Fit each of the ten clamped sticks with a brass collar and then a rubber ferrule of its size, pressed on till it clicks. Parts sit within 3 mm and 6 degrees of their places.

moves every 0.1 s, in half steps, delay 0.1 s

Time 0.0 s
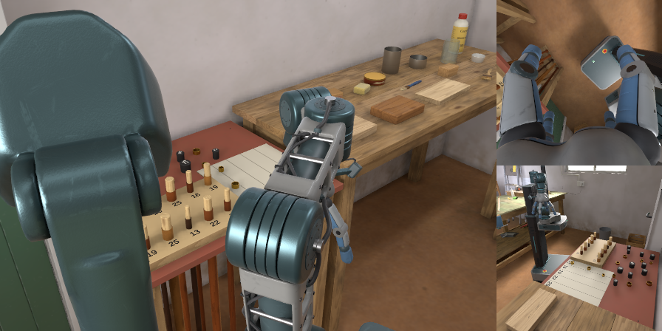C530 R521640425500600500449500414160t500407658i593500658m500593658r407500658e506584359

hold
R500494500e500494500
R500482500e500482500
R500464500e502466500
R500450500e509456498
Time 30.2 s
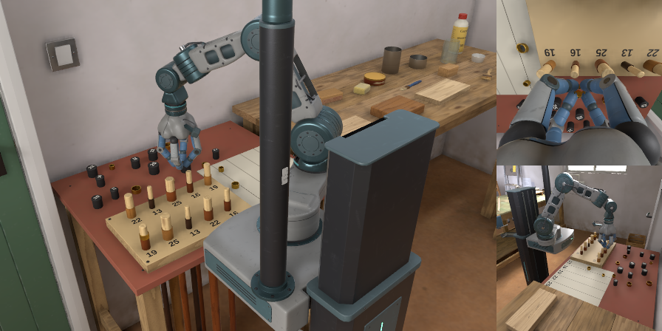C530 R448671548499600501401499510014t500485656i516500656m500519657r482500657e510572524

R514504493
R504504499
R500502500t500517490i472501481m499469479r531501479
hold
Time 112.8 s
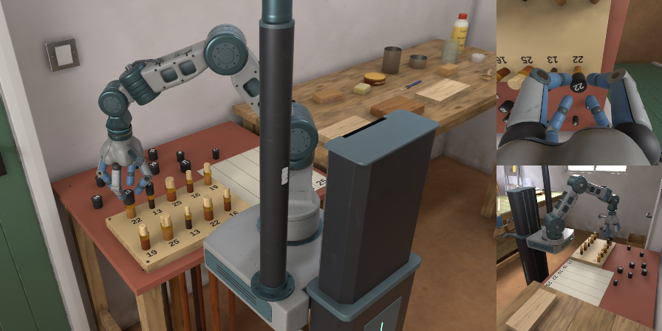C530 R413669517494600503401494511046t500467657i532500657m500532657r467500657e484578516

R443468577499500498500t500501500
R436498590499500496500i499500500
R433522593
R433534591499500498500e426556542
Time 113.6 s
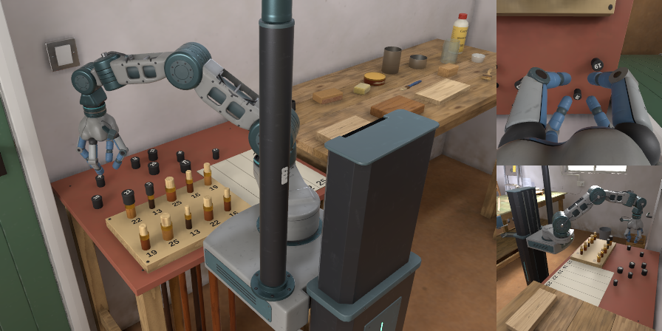C530 R388673551498600501401498510047t500467657i533500657m500533657r466500657e460592531

R450560570
R460556554500500500500
R473544535
R485532519
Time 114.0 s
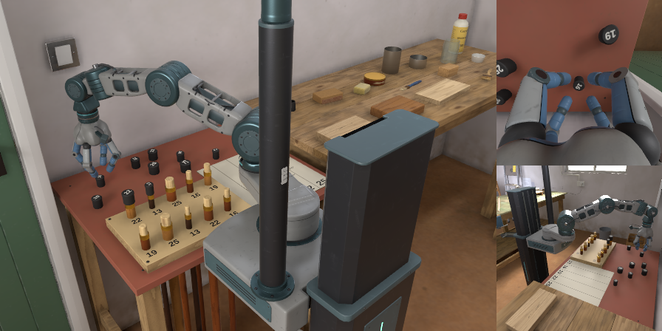C530 R379685565500600499401500510047t500467657i533500657m500533657r466500657e445608538

R492520508502500500500
R499510504
hold
hold
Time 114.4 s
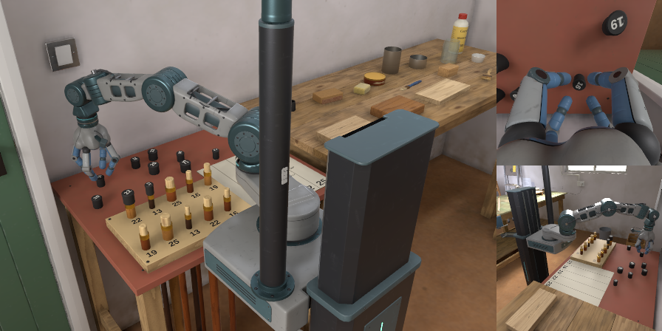C530 R378688566500600500401500510047t500467657i533500657m500533657r466500657e443610538

R498500500
hold
hold
R502518499t500505500i495500500m500496500r505500500
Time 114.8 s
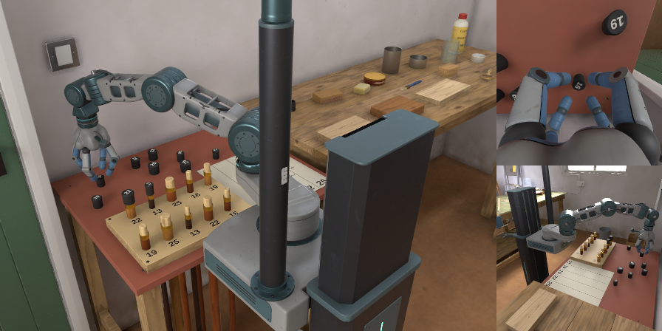C530 R378688566500600500401500510047t500467657i533500657m500533657r466500657e443610538

R503538497
R500542498t500505500
R500530500t500505500i495500500m500496500r505500500e499524504
R502514500t500505500i495500500m500496500e499514504
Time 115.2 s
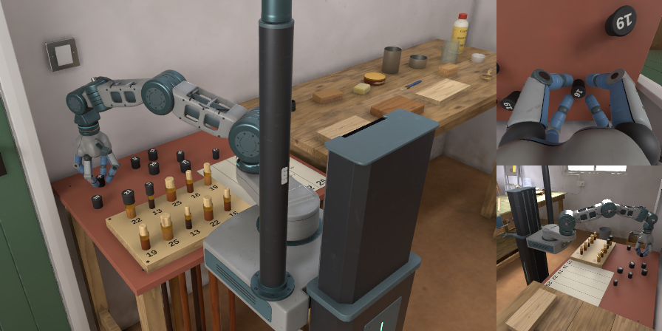C530 R378695566500600500401500510037t500473657i528500657m500529657r472500657e443614538

R502506500t500505500m500496500r505500500
Rt500505500i495500500m500496500r505500500
Rt500505500i495500500m500496500r505500500
Rt500505500i495500500m500496500r505500500
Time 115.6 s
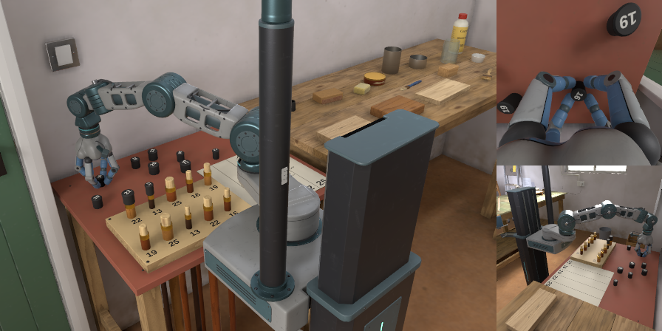C530 R378696566500600500401500510026t500479657i522500657m500524657r477500657e443614538

R502496500t500505500i495500500m500496500r505500500
R509482498t500500499i498500500m500499500r501500500
R522466495t500507496i488500494m500489495r512500494
R552456488t500515491i477500486m500477487r524500486
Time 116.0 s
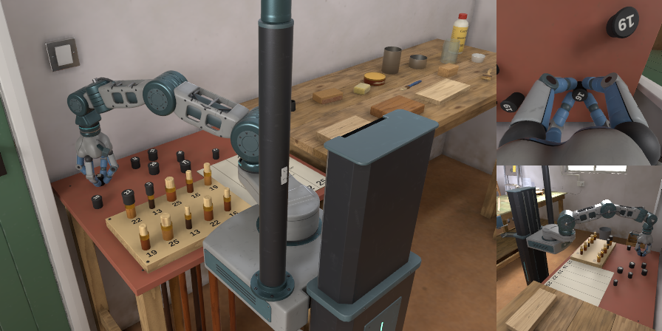C530 R379694565500600500401500510023t500481657i520500658m500523658r479500658e444613538

R581456480t500521488i469500480m500469481r532500480
R598456476
R601458473r530500481
R599460472
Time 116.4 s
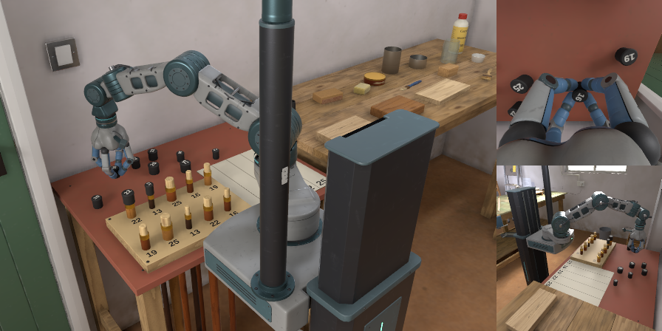C530 R395685561499600501401499511018t500483656i518500657m500521656r481500657e458600537

R601462473
R603464473e592448483
R601466473e591452480
R601466473e591456479
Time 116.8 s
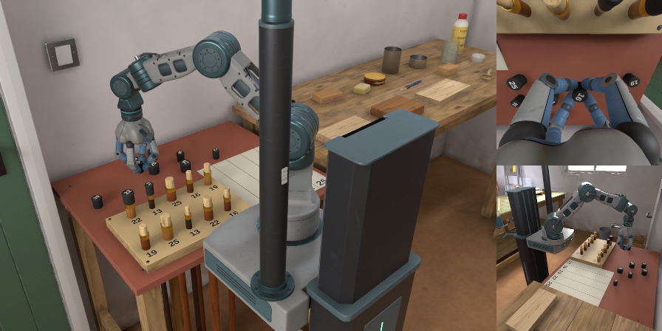C530 R419676555499600501401499511018t500483656i518500657m500521656r481500657e482584532

R601468473
R605470473
R603474475
R588480478
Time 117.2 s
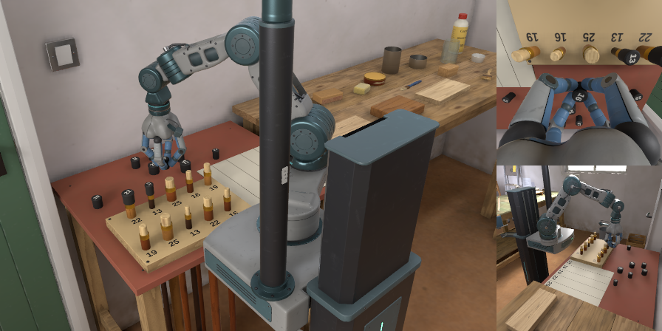C530 R439670549499600501401499511018t500483656i518500657m500521656r481500657e502575527

R570486482
R546496486
R529502492499500498500
R513504497t500518490r530500480
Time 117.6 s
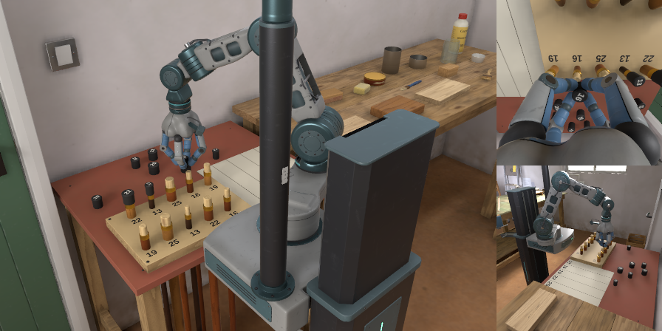C530 R450669546499600501401499511018t500483656i518500657m500521656r481500657e511571524

R506504499
hold
hold
hold
R502506500
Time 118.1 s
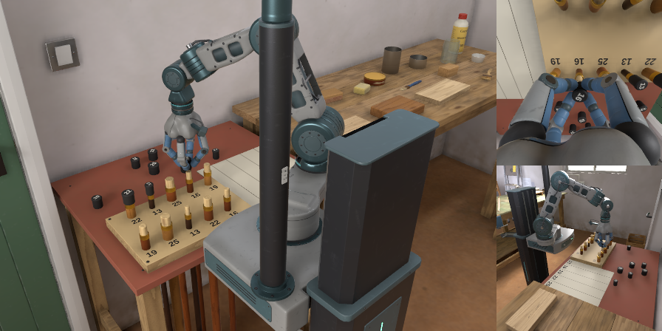C530 R451669546500600500401500511018t500483656i518500657m500521656r481500657e511571524

R504512499500500502500
R504516499
R502518500
R500524500
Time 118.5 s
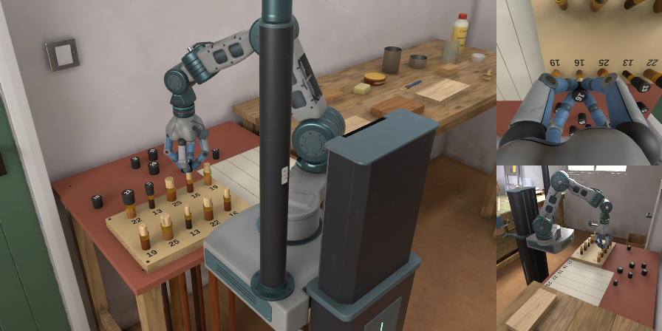C530 R452672546499600500401499511018t500483656i518500657m500521656r481500657e511572524

R498528500
R500526500
R500522500
R500516500
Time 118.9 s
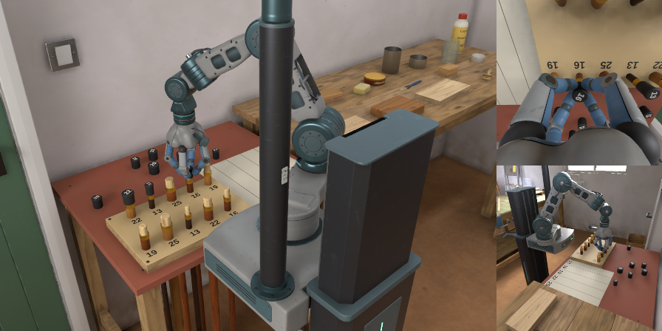C530 R452677546499600500401499511018t500483656i518500657m500521656r481500657e509573525

R500512500
R500504500
R500496500500500500500
hold
